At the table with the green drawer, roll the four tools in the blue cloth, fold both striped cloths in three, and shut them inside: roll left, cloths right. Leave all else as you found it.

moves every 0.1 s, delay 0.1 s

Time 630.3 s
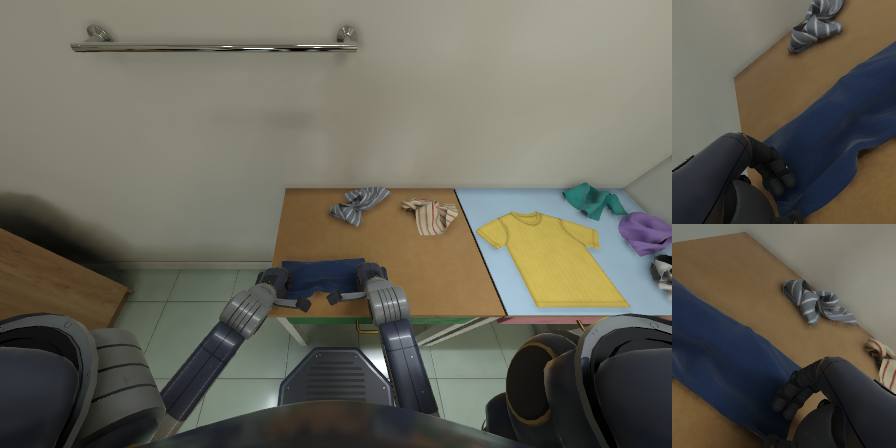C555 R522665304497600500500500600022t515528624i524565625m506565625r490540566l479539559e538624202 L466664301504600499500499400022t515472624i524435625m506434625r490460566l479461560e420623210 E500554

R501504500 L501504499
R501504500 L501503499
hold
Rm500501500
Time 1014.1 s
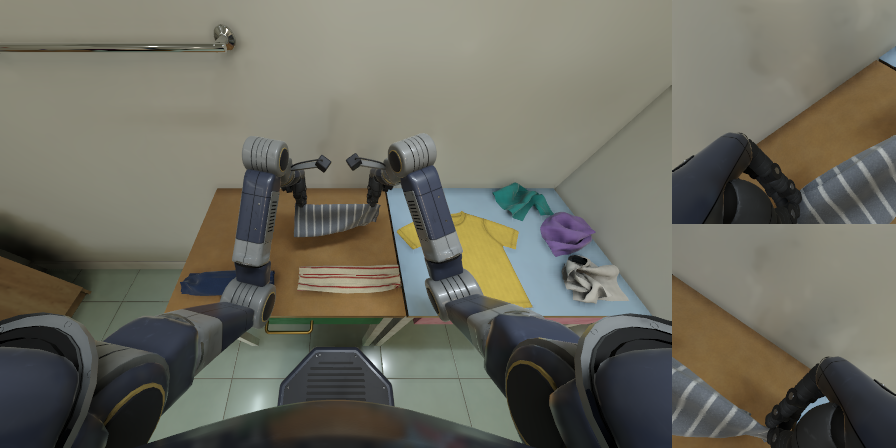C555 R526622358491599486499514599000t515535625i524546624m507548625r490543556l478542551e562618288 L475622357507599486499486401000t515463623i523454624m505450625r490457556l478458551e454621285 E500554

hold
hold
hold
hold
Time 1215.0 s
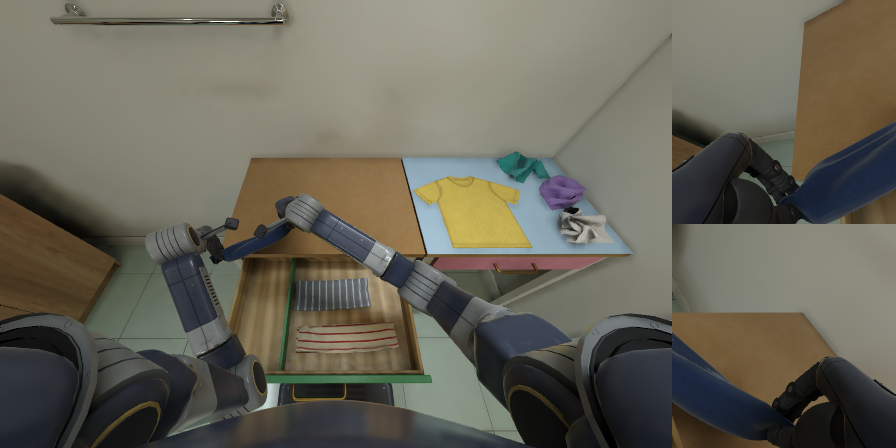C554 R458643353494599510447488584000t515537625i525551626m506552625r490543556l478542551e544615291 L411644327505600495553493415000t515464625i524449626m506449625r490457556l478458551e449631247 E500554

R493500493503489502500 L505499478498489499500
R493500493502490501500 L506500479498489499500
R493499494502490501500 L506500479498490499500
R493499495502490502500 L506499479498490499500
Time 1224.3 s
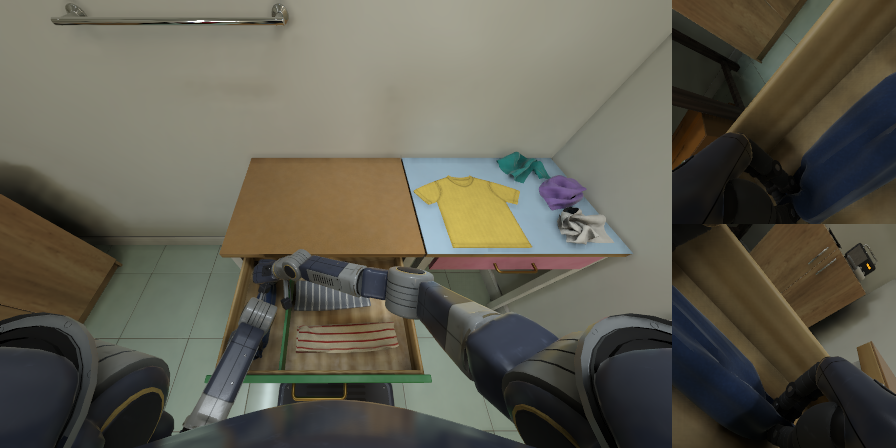C554 R437690325491597522400491498000t515538625i525551626m506552625r490543556l478542551e534615290 L436690273523595477597478506000t515464625i524449626m506449625r490457556l478458551e436622209 E500554

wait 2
Rt501515495i498494498m500494497 Lt502486496i498506498
Rt500507497i499501499m500501499r500499502l501499502 Lt501494497i499499499m500498499r500502502l501501502
Rt500495499i500511500m500511500r500498507l501498506 Lt501504499i500490500m500489500r500502506l500501503
Rt500489499i500514500m500514500r500498506l500498505 Lt500509499i501484500m500485500l500502505
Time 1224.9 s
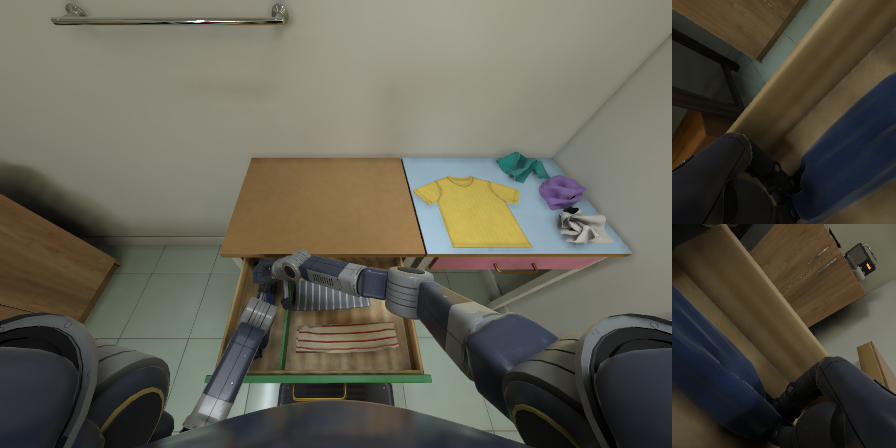C554 R437690325491597522400491498000t515538625i525552626m507553625r490542556l478541551e534615290 L436690273523595477597478506001t515464625i524449626m506448625r490458556l478459552e436622209 E500554

Rt500486500i499515500m500513500l500499503 Lt500512500i500483499m500487500r500501504
R500499499t500492500i499507500m500506500r500500502l500500502 Lt500507500i500490499m500493500r500500502
Rr500500502 Lm500498500r500500502l500500502
Rr500500502l500500502 Lr500500502
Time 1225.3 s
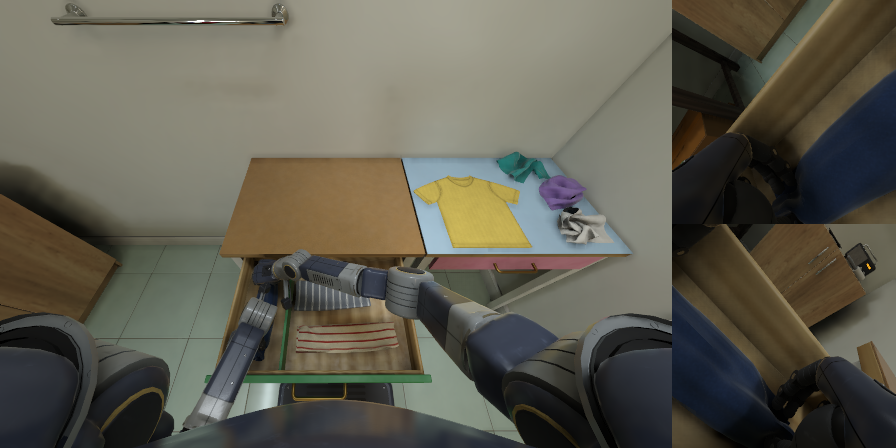C554 R437690325491597522400491498026t515526624i524568626m506567625r490541563l478539557e534615290 L436690273523595477597478506026t515474624i524432625m506433625r490460562l478461556e436622209 E500554

Rr500500502 L500499499i500501500r500500502
Rr500500502l501500502 Lr500500502l501500502
R500498499 L501498499t500498500
L501498499t500494499i499502499m500503499r500500499l501500500
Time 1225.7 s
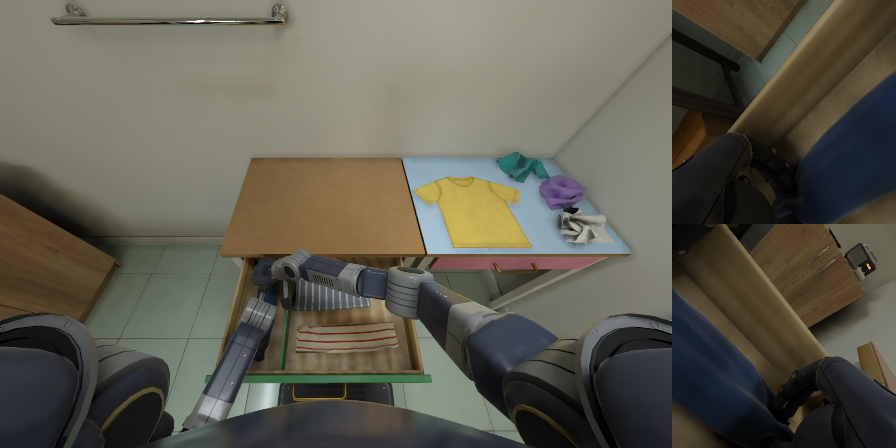C554 R437690325491597522400491498026t515526624i523567626m506567625r490541565l478539559e534615290 L435690273523595477597478505027t515474624i524432625m506432625r490460565l478460558e436622209 E500554

R500498499 L501498499t501489498i499504499m500505499r500500497l500500497
R500498499 Lt501492498
R500498500 Lt500505501i501498501m500498501r500500502l500500501
L500499500r500500502l500501502
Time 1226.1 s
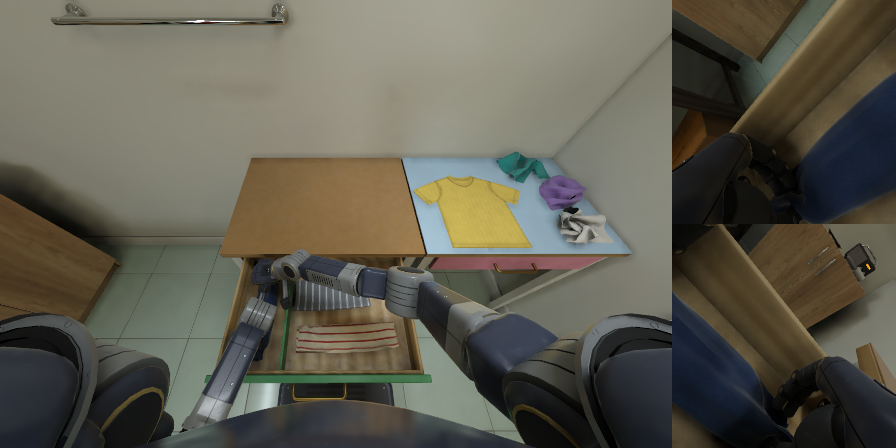C554 R436690325491597522400491498026t515526624i523567626m506567625r490541566l479539560e534614290 L436689272523595477597478506014t516465622i523436624m506437624r490460563l479460557e436622209 E500554

Lr500500502l500500502
Li500499500r500500501l500500501
L501499499
hold
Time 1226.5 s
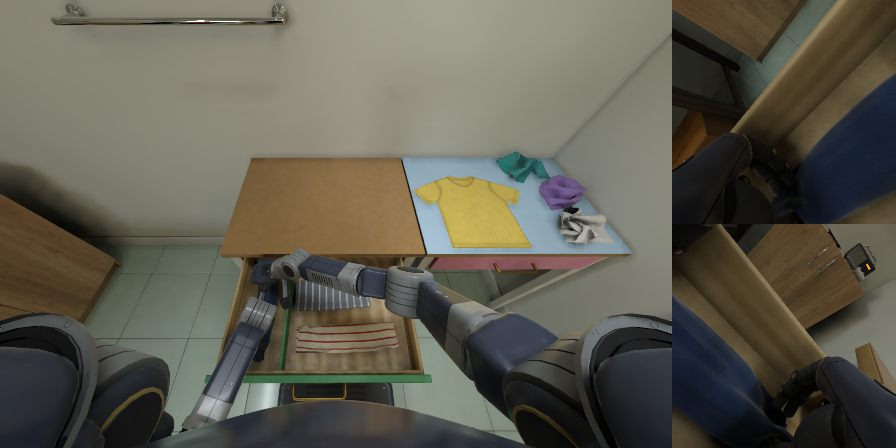C554 R436689325491597522400491498026t515526624i523567626m506567625r490541566l479539560e534614290 L435689273523595477597478506025t515473624i524433625m506433625r490460565l478461559e436622209 E500554

hold
hold
hold
R501497499 L500498499
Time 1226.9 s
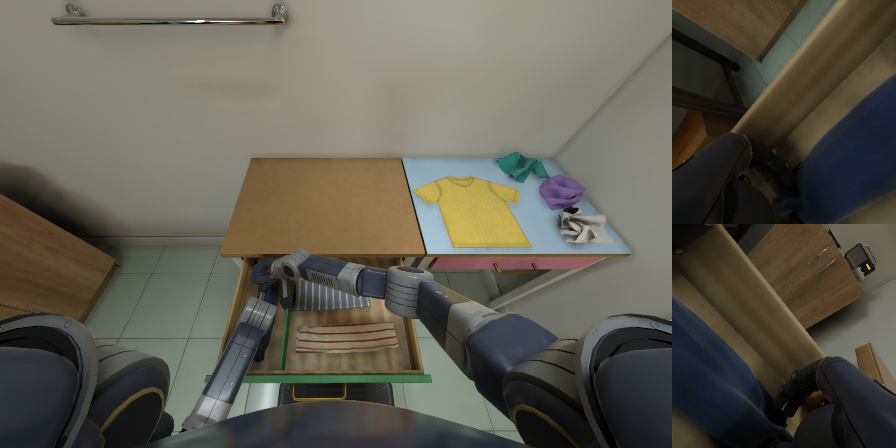C554 R436690325491597522400491498026t515526624i523567626m506567625r490541566l479539560e534614290 L436689273523595477597478506025t515473624i524433625m506433625r490460566l478461559e436622209 E500554

R501495499 L500496499
R500493499 L501493499
R500491499 L501491499
R501489500 L501490499
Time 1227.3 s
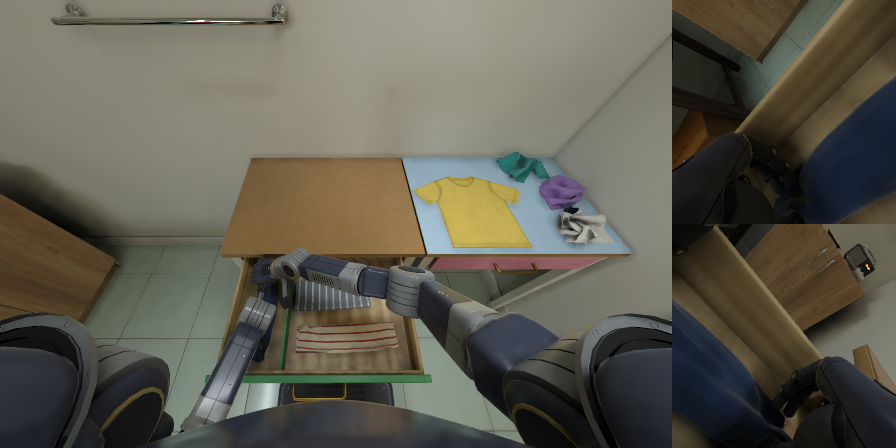C554 R436688325491597522400491498026t515526624i523567626m506567625r490541566l479539560e535614290 L435688272523595478597478506025t515473624i524433625m506433625r490460566l478461559e436622209 E500554

R501489499 L501489500
R501489499 L500489499
R501487499e504497505 L500488499
R501485498499500500500 L501486498501500501500
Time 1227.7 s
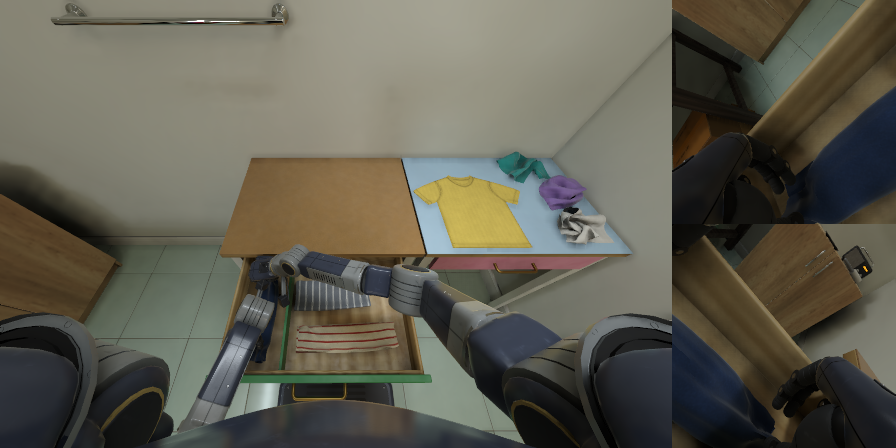C554 R436683325491597522400491498026t515526624i523567626m506567625r490541566l479539560e537614291 L435683273523595478597478505025t515473624i524433625m506433625r490460566l478461559e436622208 E500554

R502483497 L501484498e495498498
R503482497499500501500 L501482497502500501500
R502481497498500501500 L501481496503500502500
R502480498498501500500 L501480496503501502500
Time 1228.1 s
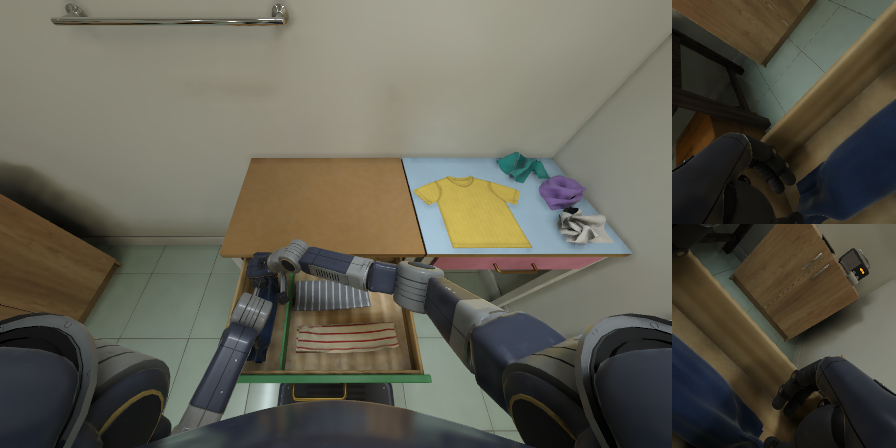C554 R437676324490597521401490498026t515526624i523567626m506567625r490541566l479539560e540614292 L435676272521596480598479505025t515473624i524433625m506433625r490460566l478461559e434621207 E500554

R503479498498501500500 L501480497503502502500
R504478499496502501500 L501479497503503502500
R505477500496504501500 L502478498504504503500
R505477500496504500500 L502478498504505503500
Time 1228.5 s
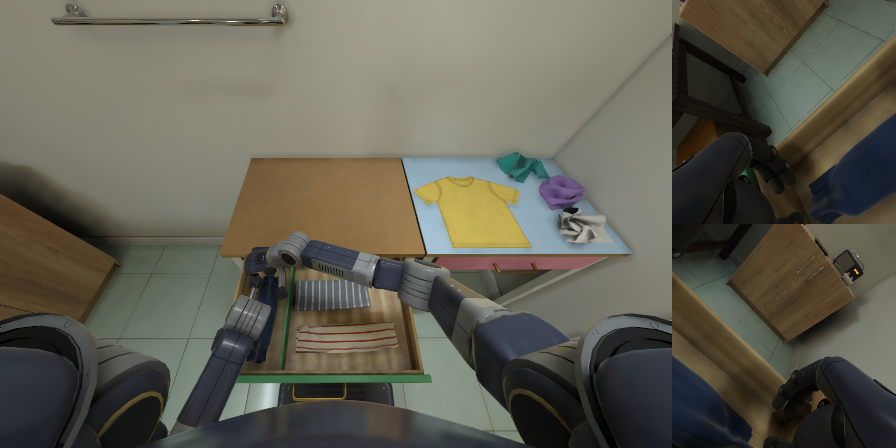C554 R438667324490598517401489500026t515526624i523567626m506567625r490541566l479539560e542613293 L435667271518597484598482501025t515473624i524433625m506433625r490460566l478461559e432619204 E500554

R504480500496504500500 L501480498504504502500
R503485500497503500500 L501485498503503501500
R502491499498502500500 L501491498502502501500
R501495499 L500496499
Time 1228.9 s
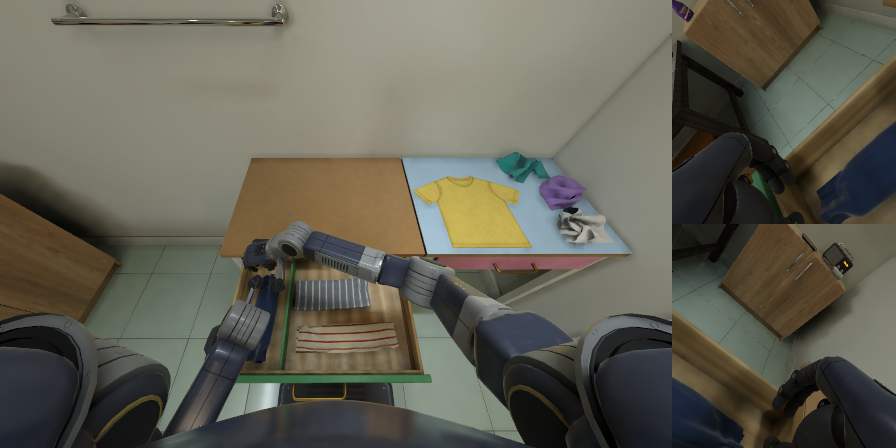C554 R439659324490599512401489507026t515526624i523567626m506567625r490541566l479539560e544613294 L436659271514598488599485494025t515473624i524433625m506433625r490460566l478461559e429617202 E500554

hold
hold
hold
R504497499499501500500 L500499498501502500500
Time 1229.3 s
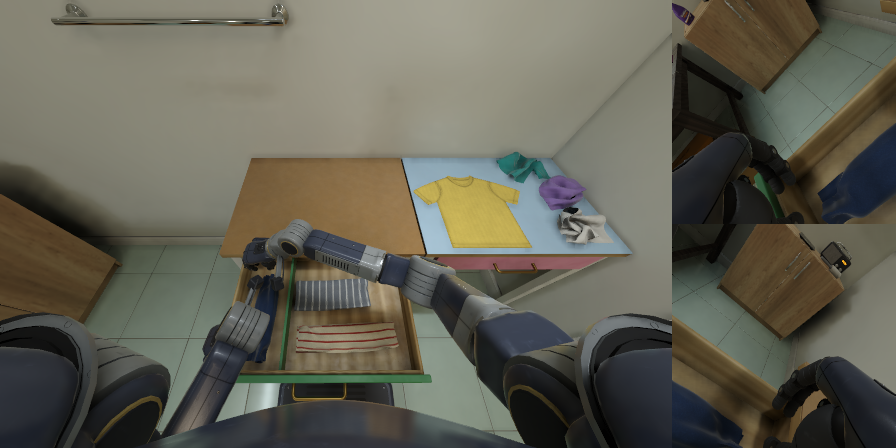C554 R440658324490599511401489508026t515526624i523567626m506567625r490541566l479539560e544612294 L435658270513599489599486494025t515473624i524433625m506433625r490460566l478461559e429616202 E500554

R508495500499503500500 L500499496501505500500
R515491501498507500500e513503498 L499499493502508501500
R521488501497510500500 L497500492503511501500
R524486501497511500500 L497500491503513501500e477476483
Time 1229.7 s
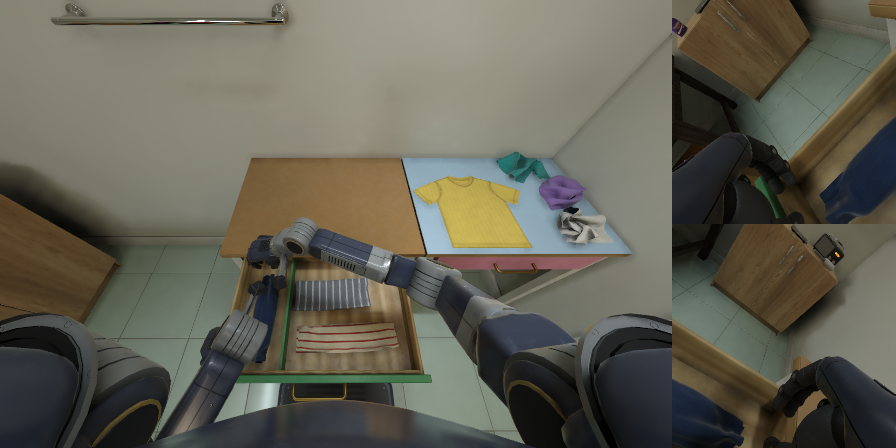C554 R444655324491599510402490516026t515526624i523567626m506567625r490541566l479539560e547613294 L435658269512599490598487484025t515473624i524433625m506433625r490460566l478461559e426613198 E500554

R525485501497511500500 L497499490503514501500e473472483
R525485502497511500500 L496499489504514501500e474468484
R525486502496512500500 L496499489504514501500e474466486
R526486501496512500500 L496500489503514501500e474465490
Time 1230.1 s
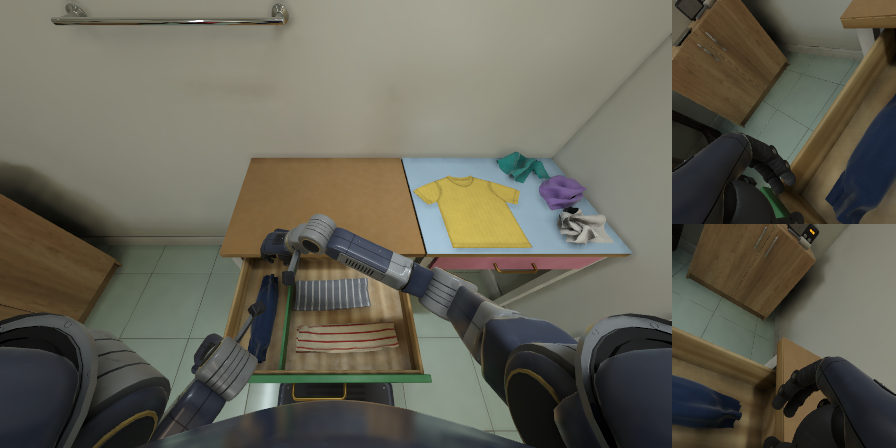C554 R455648325492599506406490533026t515526624i523567626m506567625r490541566l479539560e555617289 L433657265508599493592490463025t515473624i524433625m506433625r490460566l478461559e415601191 E500554

R527488500497512500500 L497500490503513500500e475465493
R525492500499510499500 L498500490503512500500
R522495499499509499500 L499500490503510501500e467476511
R520495498499508499500 L500500491502509501500e445486541
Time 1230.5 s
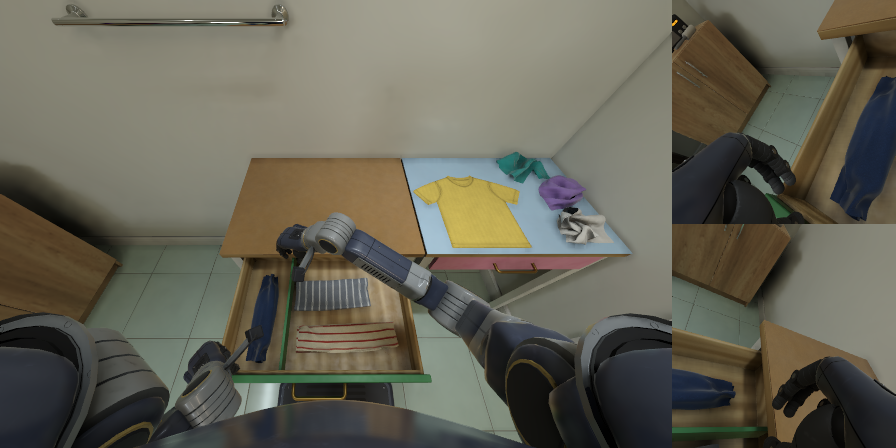C555 R470647325493600504413491549026t515526624i523567626m506567625r490541566l479539560e564623281 L435660260506600496583492445025t515473624i524433625m506433625r490460566l478461559e408589187 E500554

R519496498499507498500 L500501491502508501500e436495569
R517496499499507498500 L499501492502508502500e448501577
R517496499499507499500 L499501492502508502500e469502562
R522496498500508499500 L501501490502509502500e483501545
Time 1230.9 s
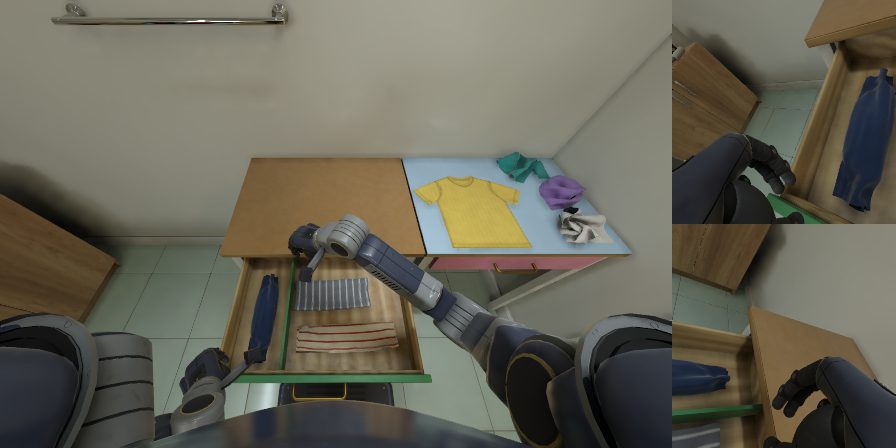C554 R475642325495600503419494559026t515526624i523567626m506567625r490541566l479539560e563623277 L431658257504600498575496434025t515473624i524433625m506433625r490460566l478461559e381582213 E500554

R527495497500510499500 L502501486502512503500e489501535
R530493497499512499500 L502501484503514503500e492502532
R531493498498512499500 L501501485503514502500e495502527
R531494498498512498500 L501502485502514502500e498502518
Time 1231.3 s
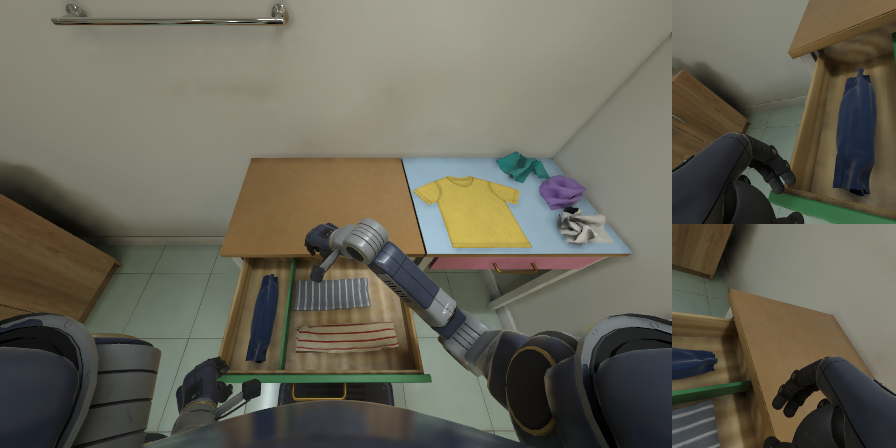C555 R490642323496600503430495572026t515526624i523567626m506567625r490541566l479539560e568629267 L434661251501600502561501421025t515473624i524433625m506433625r490460566l478461559e378585230 E500554

R531494498499512498500 L501502485503514503500e500503511
R531493498499512498500 L501503485504513502500e501504508
R531494497499512498500 L502505486505512502500
R530494497499512499500 L502506489506512502500
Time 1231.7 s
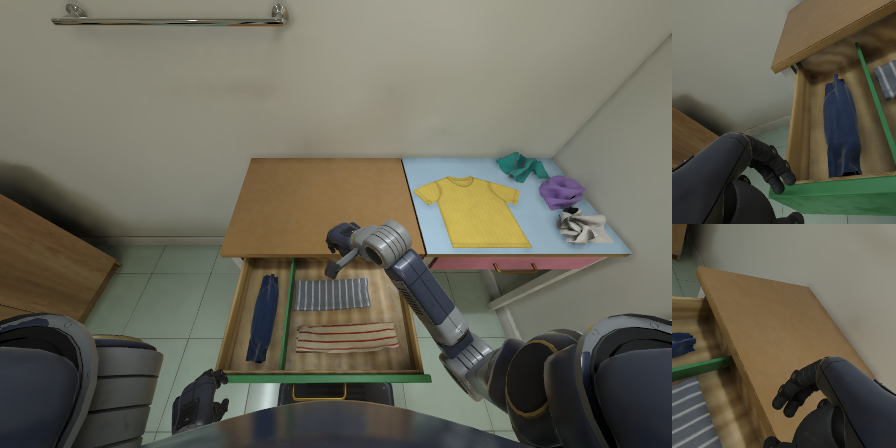C554 R500637324498600501445498583026t515526624i523567626m506567625r490541566l479539560e563629258 L431660246498600508544508410025t515473624i524433625m506433625r490460566l478461559e374584237 E500554

R530495497499512499500 L502507490508512502500
R531496497499511499500 L503509491509511501500
R532497496500511499500 L503509491509511501500
R532499495500511499500 L502510492509511501500
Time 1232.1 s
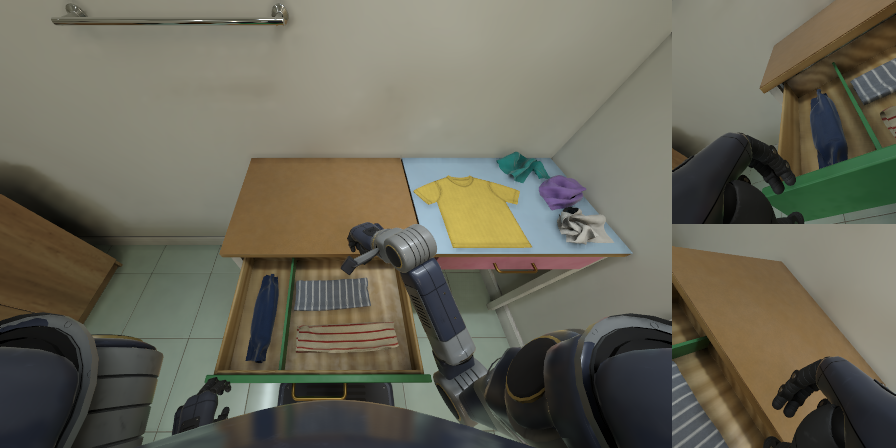C555 R518638322499600500461499592026t515526624i523567626m506567625r490541566l479539560e562633247 L435666241498598521527520406025t515473624i524433625m506433625r490460566l478461559e380591236 E500554

R531500494500510499500 L502511492509511501500e505508494
R531500494500510499500 L502515493509510501500
R531500494500510500500 L502521495509508500500
R531500495500510500500 L502527497509507499500
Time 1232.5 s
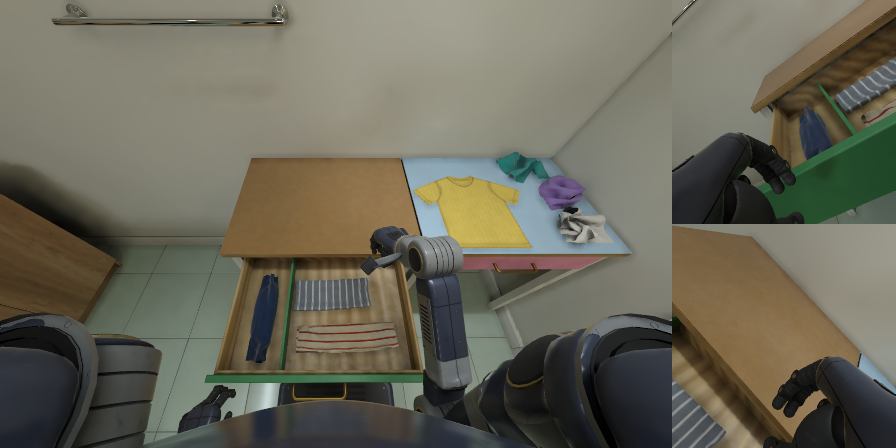C555 R532638320500600500476500597026t515526624i523567626m506567625r490541566l479539560e549634236 L436672239501594535511534407025t515473624i524433625m506433625r490460566l478461559e383596234 E500554

R530500495500510499500 L502530499509506499500
R524500496500508499500 L502526500507504499500
R516500497500505500500 L501518500505502499500
R509500498500503500500 L500510500502502500500
